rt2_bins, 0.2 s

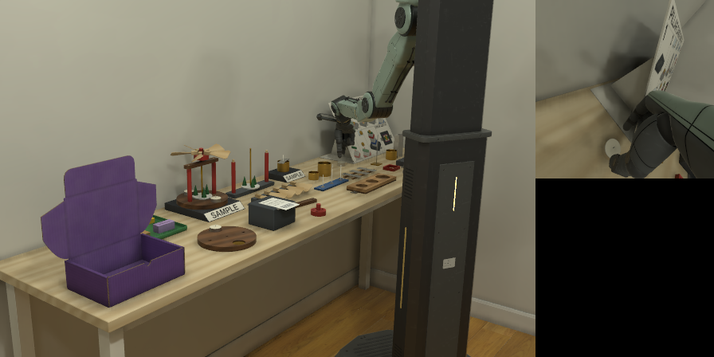R 770 -122 63, -1 0 -100, 75 -66 0, 32, tips 19 21 149, 20 91 150, 8 53 89, -13 48 79. Base. Camera -1748 1265 735, 89 -36 -27, -38 -93 0

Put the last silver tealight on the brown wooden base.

0 128 128 124 128 128 128 186 128 128 128 128 128 128 128 128 128 128 128 128 128 128 128
